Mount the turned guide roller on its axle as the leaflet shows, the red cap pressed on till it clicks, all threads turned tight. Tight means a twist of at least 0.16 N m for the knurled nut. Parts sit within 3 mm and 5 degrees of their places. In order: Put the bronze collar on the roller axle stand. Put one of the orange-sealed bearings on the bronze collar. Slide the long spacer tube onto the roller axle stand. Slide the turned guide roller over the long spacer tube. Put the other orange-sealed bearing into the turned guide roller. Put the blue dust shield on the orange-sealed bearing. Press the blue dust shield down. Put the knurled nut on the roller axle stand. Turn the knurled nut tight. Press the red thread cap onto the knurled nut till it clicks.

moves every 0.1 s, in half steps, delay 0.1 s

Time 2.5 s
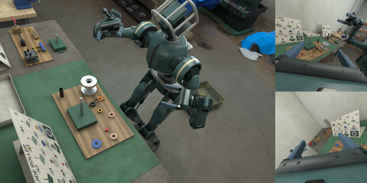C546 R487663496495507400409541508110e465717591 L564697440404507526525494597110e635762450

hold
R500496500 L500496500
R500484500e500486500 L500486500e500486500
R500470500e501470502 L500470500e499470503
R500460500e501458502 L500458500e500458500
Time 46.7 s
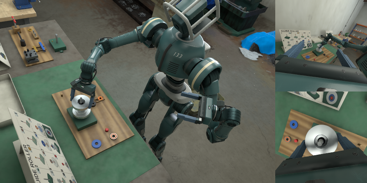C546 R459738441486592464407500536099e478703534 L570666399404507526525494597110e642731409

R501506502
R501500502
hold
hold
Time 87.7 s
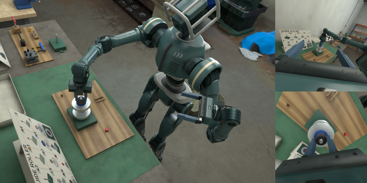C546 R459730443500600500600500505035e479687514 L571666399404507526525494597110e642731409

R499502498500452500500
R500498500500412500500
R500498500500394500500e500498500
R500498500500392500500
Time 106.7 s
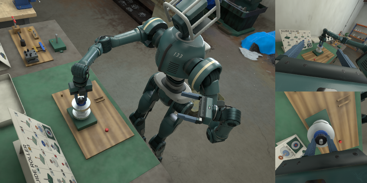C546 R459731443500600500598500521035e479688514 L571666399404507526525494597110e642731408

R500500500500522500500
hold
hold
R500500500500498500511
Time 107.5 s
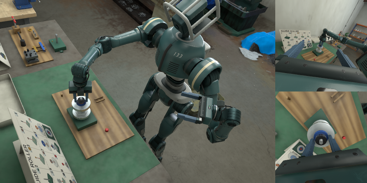C546 R459731443500600500592500538046e479687515 L571666399404507526525494597110e642731409

R500500500501394502500
R500498500500392500500
R500500500500392500500
R500500500500390500500
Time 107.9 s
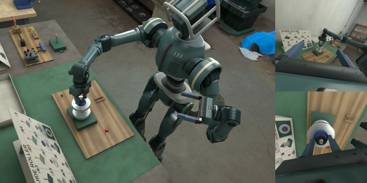C546 R459731443500600500536500593046e479685515 L571666399404507526525494597110e642731409

R500500500500390500500
R500498500500392500500
R500500500500392500500
R500500500500390500500
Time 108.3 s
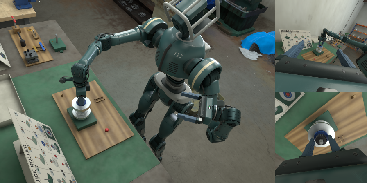C546 R459731443500600500455500589046e478683515 L571666399404507526525494597110e642731409

R500500500500392500500
R500500500498392501500
R499500498498392501500
R500500500500392500500
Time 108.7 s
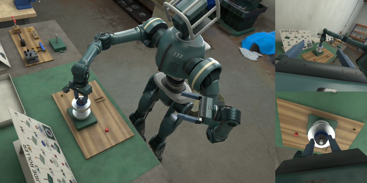C546 R459731443500600500404500528046e478682515 L571666399404507526525494597110e642731409

R500500500502392499500
R500500500500392500500
R500500500500390500500
R500500500500392500500
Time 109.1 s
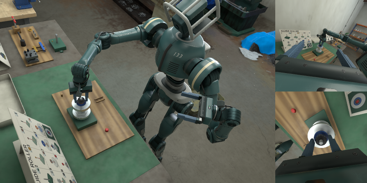C546 R459732443500600500415500448046e478681515 L571666399404507526525494597110e642731409

R500500500500394500500
R500500500500392500500
R500500500500392500500
R500500500500392500500
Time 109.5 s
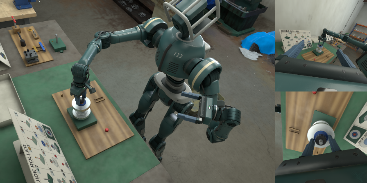C546 R459731443500600500480500402046e478680515 L571666399404507526525494597110e642731409

R500500500500392500500
R500500500500392500500
R500500500500392500500
R498500501500392500500
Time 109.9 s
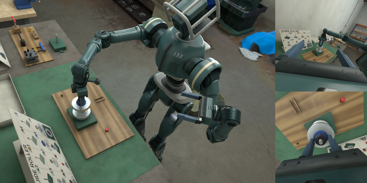C546 R459732443500600500559500419046e477679516 L571666399404507526525494597110e642731409

R498498501500400500478
R500498500500436500500
R502500499500484500500
R500502500500540500500
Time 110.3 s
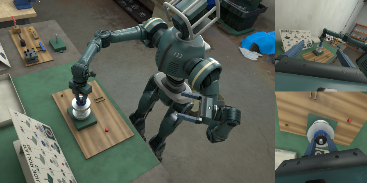C546 R459731443500600500589500454035e477678516 L571666399404507526525494597110e642731409

R500502500500584500500
R500502500500604500500
R500502500500608500500
R500502500500606500500e501510497
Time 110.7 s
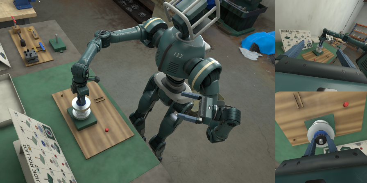C546 R459731443500600500537500407035e477679516 L571666399404507526525494597110e642731409

R500502500500606500500
R500502500500606500500
R502502499500608500500
R502502499500608500500
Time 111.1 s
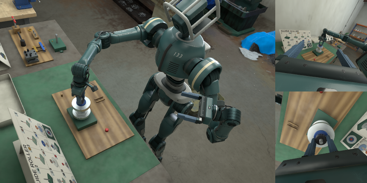C546 R459731443500600500458500409035e478680516 L571666399404507526525494597110e642731409

R501502497499606498500
R501502497499604498500
R501502497500606500500
R499502498500606500500
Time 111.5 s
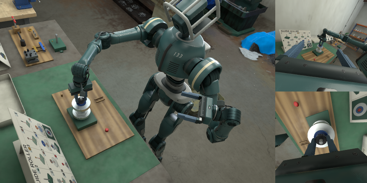C546 R459731443500600500406500467035e478681515 L571666399404507526525494597110e642731409

R499502498500608500500
R499502498500606500500
R499502498498606501500
R499502498498606501500
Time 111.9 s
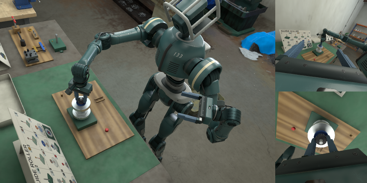C546 R459731443500600500411500546035e478682515 L571666399404507526525494597110e642731409

R499502498500606500500
R499502498500606500500e503512498
R499502498500598500500
R499502498500562500500
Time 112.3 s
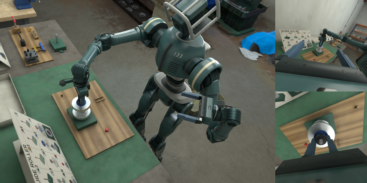C546 R459732443500600500469500595035e478684515 L571666399404507526525494597110e642731409

R499500498498522501500
hold
hold
R497500499500522500500
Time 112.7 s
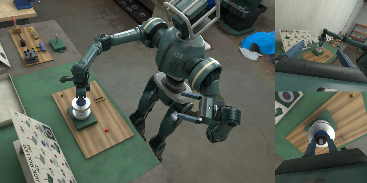C546 R459732443500600500479500598035e478684515 L571666399404507526525494597110e642731409

R497500499500544500500
R497500499500550500500
R497500499500552500500
R497500499498552501500
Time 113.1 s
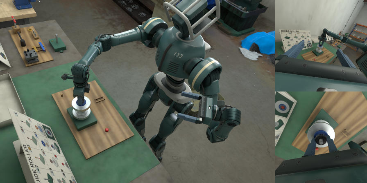C546 R459732443500600500514500599035e479685515 L571666399404507526525494597110e642731409

R497500499498552501500
R500500500500554500500
R502500499500550500500
R502500499500540500500
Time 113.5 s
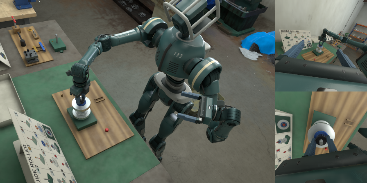C546 R459732443500600500551500586034e478685515 L570666399404507526525494597110e642731409

R502500499500532500500
R501500497500518500500
hold
hold
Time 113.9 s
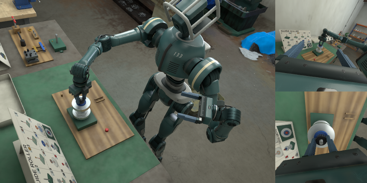C546 R459732443499600500563500578034e479685515 L571666399404507526525494597110e642731409

hold
hold
R500500500500500500500
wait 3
R500500500500500500516
hold
hold
R500500500
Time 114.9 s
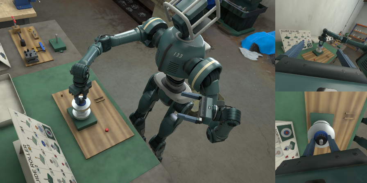C546 R459732443499600500562500578050e479685515 L571666399404507526525494597110e642731409

hold
hold
R502500499500456500500
R501500497500408500500
R499500498500392500500
